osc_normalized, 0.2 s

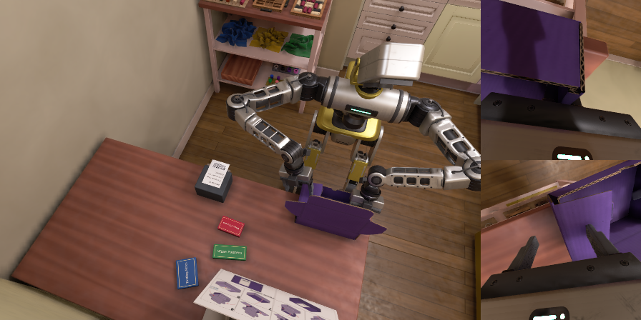R 424 -142 951, 15 29 -95, 4 95 29, 84. L 446 103 884, 50 0 -87, 0 100 0, 9. Base. Camera 985 -155 2059, -48 -19 -86, -33 94 -3

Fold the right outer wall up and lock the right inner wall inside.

[0.033, 0.058, -0.038, -0.184, -0.137, 0.001, -0.29, 0.000, 0.000, 0.000, 0.000, 0.000, 0.000, 1.00, 0.000, 0.000, 0.000]
